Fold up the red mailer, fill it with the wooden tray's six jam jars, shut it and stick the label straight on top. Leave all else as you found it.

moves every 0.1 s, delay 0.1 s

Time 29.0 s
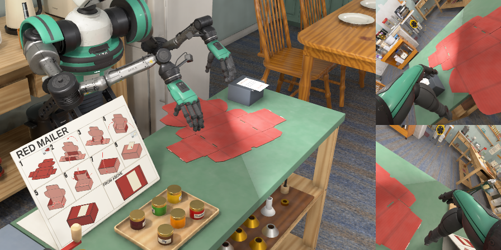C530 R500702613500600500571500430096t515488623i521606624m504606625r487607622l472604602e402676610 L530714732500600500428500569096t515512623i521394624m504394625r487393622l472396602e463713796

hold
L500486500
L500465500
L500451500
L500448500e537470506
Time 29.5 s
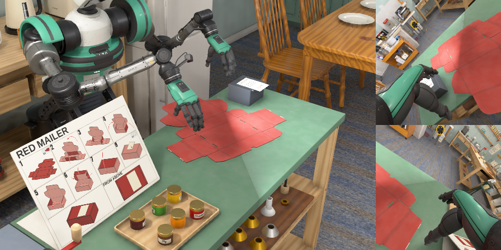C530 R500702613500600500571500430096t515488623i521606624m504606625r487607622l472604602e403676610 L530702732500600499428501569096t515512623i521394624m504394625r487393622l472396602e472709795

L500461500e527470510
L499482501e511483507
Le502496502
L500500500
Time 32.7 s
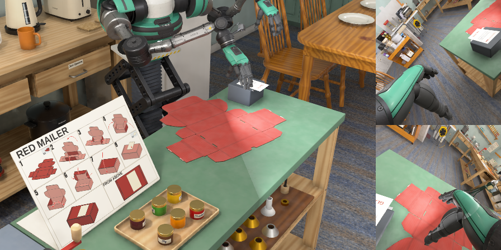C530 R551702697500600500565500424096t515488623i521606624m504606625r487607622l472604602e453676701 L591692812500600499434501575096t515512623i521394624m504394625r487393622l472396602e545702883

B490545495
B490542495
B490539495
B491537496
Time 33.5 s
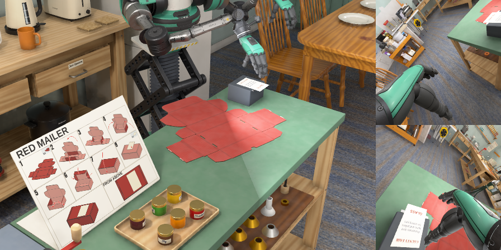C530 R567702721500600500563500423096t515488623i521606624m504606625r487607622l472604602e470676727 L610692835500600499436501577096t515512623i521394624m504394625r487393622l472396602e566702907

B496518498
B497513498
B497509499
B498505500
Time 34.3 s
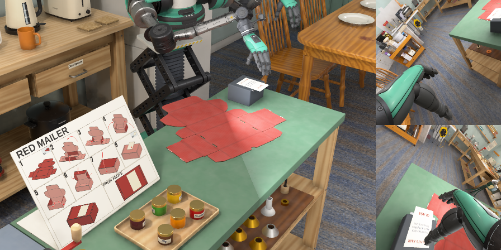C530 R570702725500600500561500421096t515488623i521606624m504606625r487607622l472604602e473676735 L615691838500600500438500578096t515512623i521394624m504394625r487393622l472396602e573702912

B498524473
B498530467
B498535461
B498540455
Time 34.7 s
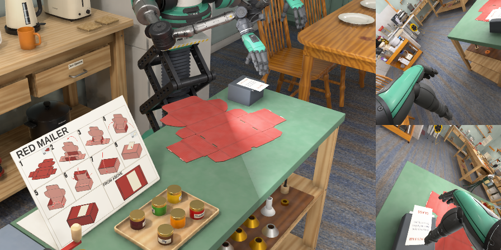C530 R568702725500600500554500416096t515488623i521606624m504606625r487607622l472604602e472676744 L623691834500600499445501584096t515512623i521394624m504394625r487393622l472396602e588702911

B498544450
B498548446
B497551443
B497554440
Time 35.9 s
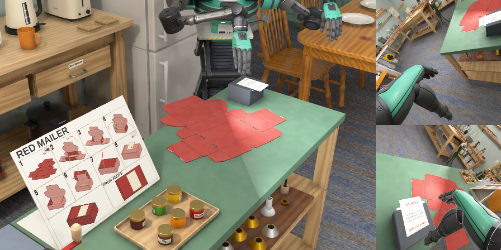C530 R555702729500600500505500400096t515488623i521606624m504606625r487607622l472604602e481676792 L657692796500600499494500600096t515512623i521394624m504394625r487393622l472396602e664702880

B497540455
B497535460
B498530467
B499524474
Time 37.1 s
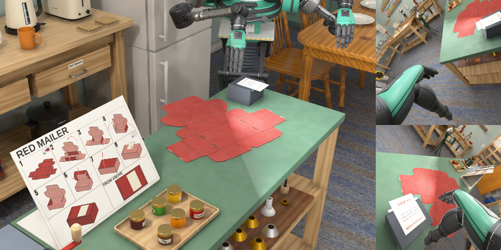C530 R551702730500600500484500401096t515488623i521606624m504606625r487607622l472604602e493676808 L665691774500600499515501599096t515512623i521394624m504394625r487393622l472396602e691702855

B509544460
B510550455
B512555451
B513559447
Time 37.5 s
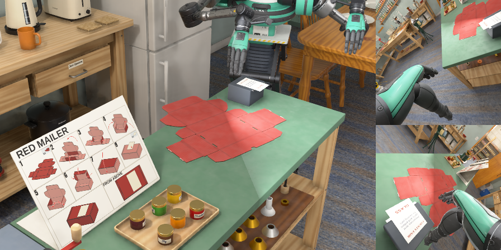C530 R553702727500600500471500404096t515488623i521606624m504606625r487607622l472604602e504676811 L671691756500600499528501596096t515512623i521394624m504394625r487393622l472396602e707702832

B514562444
B513563443
B513563444
B513561446
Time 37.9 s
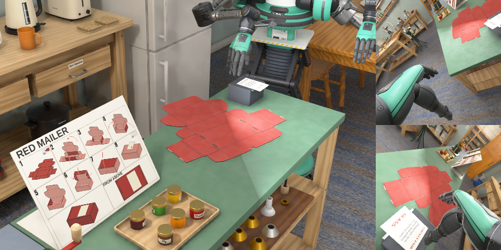C530 R554702722500600500456500410096t515488623i521606624m504606625r487607622l472604602e519676814 L675692731499600500543501590096t515512623i521394624m504394625r487393622l472396602e722702801

B513558448
B512553452
B510548457
B508542463
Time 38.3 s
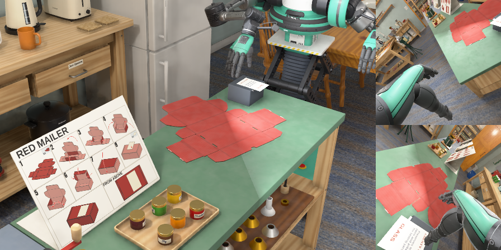C530 R553702717500600500443500418096t515488623i521606624m504606625r487607622l472604602e532676813 L675692708499600500556500583096t515512623i521394624m504394625r487393622l472396602e732702771

B506535469
B505526476
B503517484
B501508493
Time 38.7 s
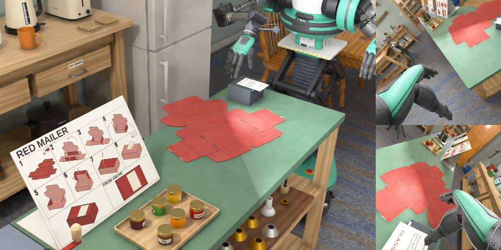C530 R553702715500600500437500422096t515488623i521606624m504606625r487607622l472604602e539676813 L674692697499600500562500579096t515512623i521394624m504394625r487393622l472396602e735701756

B500504498
B500507499
B499513497
B498518495
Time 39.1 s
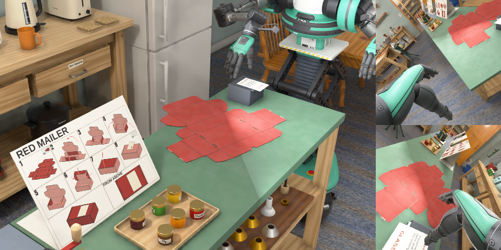C530 R554702715500600500437500423096t515488623i521606624m504606625r487607622l472604602e542676812 L674691696500600500562501578096t515512623i521394624m504394625r487393622l472396602e737702753

B498524493
B498529492
B497534491
B496539489
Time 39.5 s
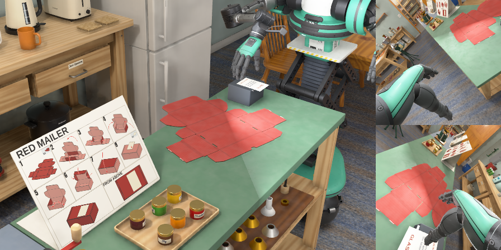C530 R561702710500600500435500424096t515488623i521606624m504606625r487607622l472604602e551676807 L682691689500600500564500577096t515512623i521394624m504394625r487393622l472396602e745702745

B496543488
B496547487
B496550486
B496553485
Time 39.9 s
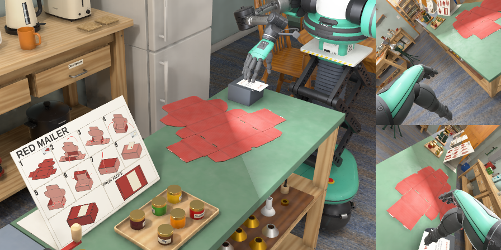C530 R573702703500600500432500427096t515488623i521606624m504606625r487607622l472604602e567676800 L693691676499600500567501574096t515512623i521394624m504394625r487393622l472396602e758702730

B496555485
B496556484
B496557484
B496557484
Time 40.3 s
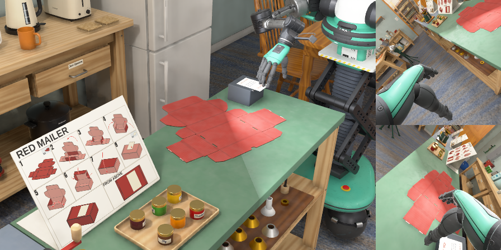C530 R587702692500600500429500430096t515488623i521606624m504606625r487607622l472604602e585676790 L705692660499600500571501571096t515512623i521394624m504394625r487393622l472396602e773702711

B495557484
B495555484
B496554485
B496551486
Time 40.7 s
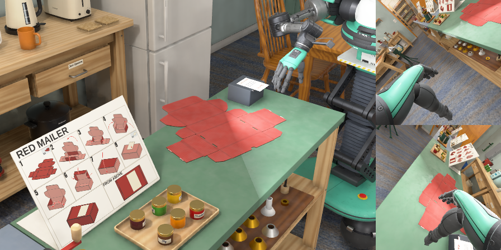C530 R601702682500600500426500433096t515488623i521606624m504606625r487607622l472604602e603676779 L717692644499600500574501568096t515512623i521394624m504394625r487393622l472396602e786702692

B496548487
B497545487
B497541488
B497536490
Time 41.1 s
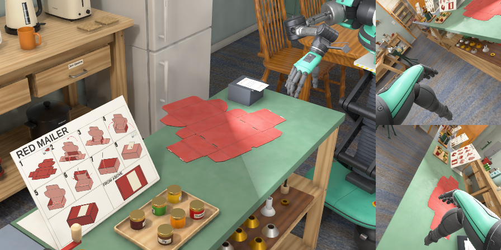C530 R611702672500600500423500436096t515488623i521606624m504606625r487607622l472604602e617676770 L726692630499600500576501565096t515512623i521394624m504394625r487393622l472396602e797702675

B497532492
B498527493
B498521494
B499515495
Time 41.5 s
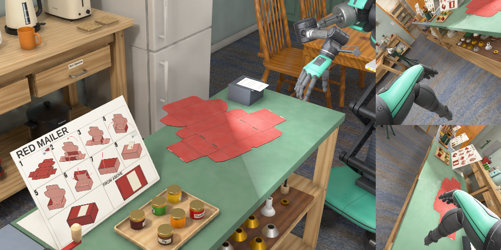C530 R617702666500600500422500438096t515488623i521606624m504606625r487607622l472604602e625676764 L731692622499600500578501563096t515512623i521394624m504394625r487393622l472396602e803702666

B499509497
B499504498
B500504496
B500509489
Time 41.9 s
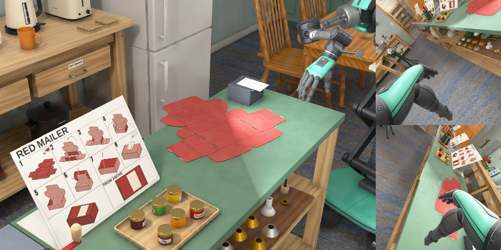C530 R618702666500600500421500439096t515488623i521606624m504606625r487607622l472604602e627676763 L731691621499600500578501562096t515512623i521394624m504394625r487393622l472396602e804702663

B500516481
B501522473
B502528465
B501534458
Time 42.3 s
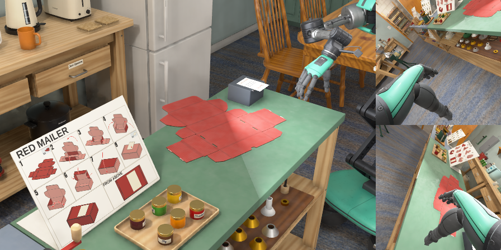C530 R617702668500600500417500445096t515488623i521606624m504606625r487607622l472604602e633676764 L726691614499600500583501556096t515512623i521394624m504394625r487393622l472396602e802702650

B502540451
B503544445
B503548441
B503552437
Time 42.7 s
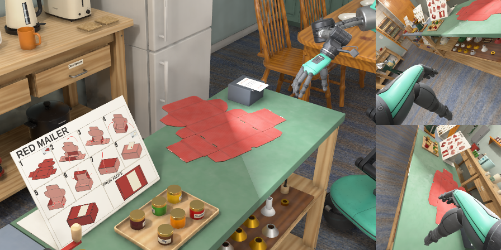C530 R614702673500600500409500459096t515488623i521606624m504606625r487607622l472604602e646676765 L714691602499600500591501542096t515512623i521394624m504394625r487393622l472396602e795702626

B504555432
B504557429
B504559428
B504560427
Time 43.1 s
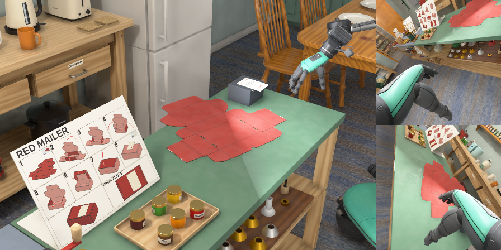C530 R612702679500600500402500478096t515488623i521606624m504606625r487607622l472604602e662676763 L695691589499600500597501523096t515512623i521394624m504394625r487393622l472396602e779702596

B504559427
B504558428
B504557430
B504555432
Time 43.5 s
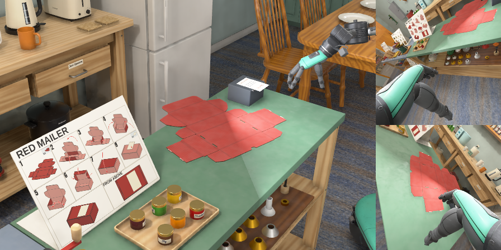C530 R612702686500600500400500502096t515488623i521606624m504606625r487607622l472604602e679676757 L671692580499600500600501499096t515512623i521394624m504394625r487393622l472396602e757701569

B503553435
B503549440
B503545445
B502540451
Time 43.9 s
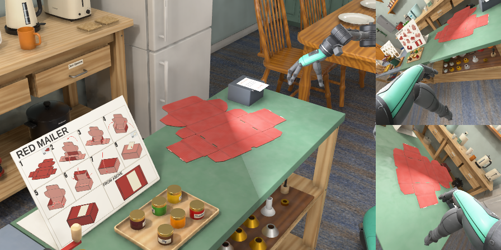C530 R613702692500600500402500520096t515488623i521606624m504606625r487607622l472604602e691676749 L652692576500600501598501481096t515512623i521394624m504394625r487393622l472396602e735701551

B501535457
B501529465
B501523472
B500516479
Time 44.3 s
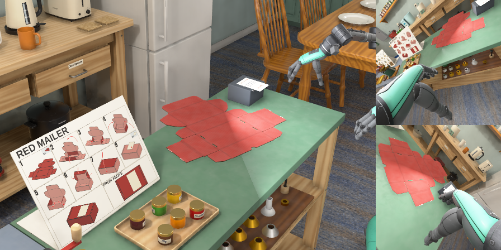C530 R613702694500600500404500528096t515488623i521606624m504606625r487607622l472604602e698676744 L642692576500600501596500473096t515512623i521394624m504394625r487393622l472396602e719701542

B500510487
B500505495
B502505498
B503511495
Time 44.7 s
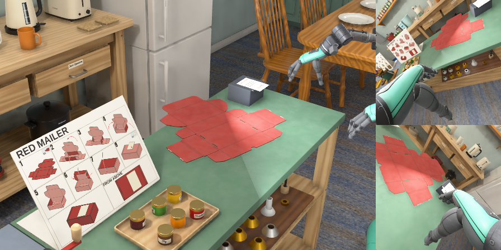C530 R613701696500600500405500531096t515488623i521606624m504606625r487607622l472604602e699676742 L639691576499600500595501470096t515512623i521394624m504394625r487393622l472396602e715702539

B506520491
B508529488
B510536486
B512542482
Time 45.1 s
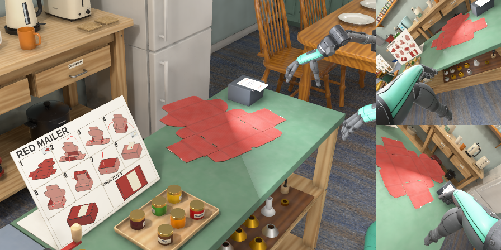C530 R608702690500600500406500534096t515488623i521606624m504606625r487607622l472604602e696676734 L630691570500600500594501467096t515512623i521394624m504394625r487393622l472396602e705702531

B514548479
B516555477
B517560475
B519563473
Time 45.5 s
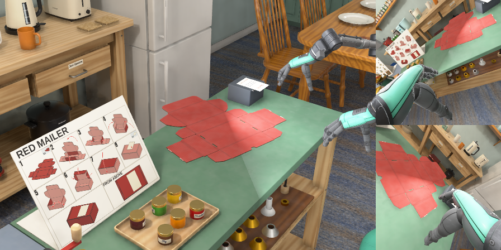C530 R598702681500600500409500540096t515488623i521606624m504606625r487607622l472604602e688676718 L612691560500600500592501461096t515512623i521394624m504394625r487393622l472396602e684702515

B520566471
B520568470
B520569470
B521569471
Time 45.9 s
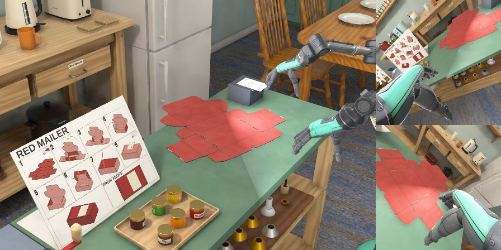C530 R584702670500600500412500548096t515488623i521606624m504606625r487607622l472604602e677676700 L587691548500600501588501453096t515512623i521394624m504394625r487393622l472396602e655702497

B521568471
B519566471
B518563473
B517559475
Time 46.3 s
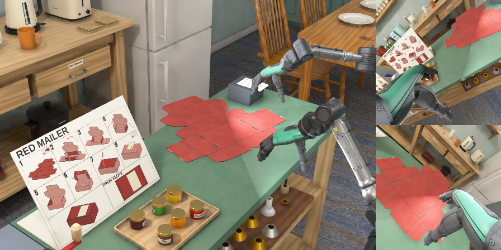C530 R569702660500600500417500555096t515488623i521606624m504606625r487607622l472604602e665676682 L562692538500600501584500445096t515512623i521394624m504394625r487393622l472396602e626702482

B516554477
B514548479
B512542482
B510535485
